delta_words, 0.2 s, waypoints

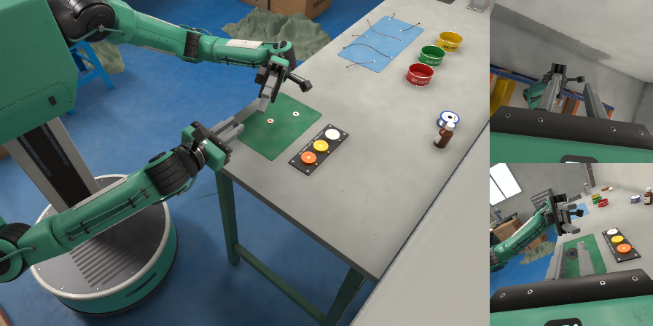R -42 602 605, 63 12 77, 74 19 -64, 19. L 29 588 672, -29 -7 -95, 23 -97 0, 40. Camera 1579, -2 78 63, 100 3 0

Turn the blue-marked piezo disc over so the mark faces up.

R left 10 down 30 away 10 tipnear 8 tipleft 5 close 2 L right 20 down 10 away 20 tipaway 6 cw 2 tipright 7
